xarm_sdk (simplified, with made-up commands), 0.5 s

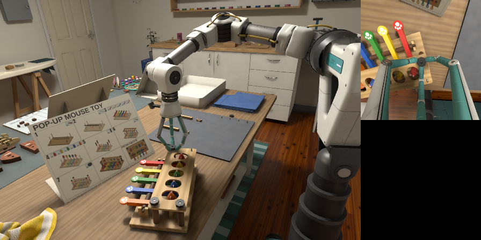R 546 -71 109, 0 -1 -100, -66 -75 0, 21, tips 0 -17 199, 17 10 199, -12 9 199. Base. Camera 313 690 612, 23 -87 -44, -97 -23 -4
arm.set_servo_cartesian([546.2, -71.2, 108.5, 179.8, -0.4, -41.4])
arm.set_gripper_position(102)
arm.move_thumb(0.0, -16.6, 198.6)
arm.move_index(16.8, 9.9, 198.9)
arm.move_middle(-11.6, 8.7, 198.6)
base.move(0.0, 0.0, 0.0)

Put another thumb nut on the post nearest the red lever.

arm.set_servo_cartesian([549.4, -70.3, 108.3, 180.0, -0.4, -118.1])
arm.set_gripper_position(31)
arm.move_thumb(0.0, -5.9, 195.5)
arm.move_index(-2.4, 0.5, 191.9)
arm.move_middle(2.8, 1.4, 193.7)
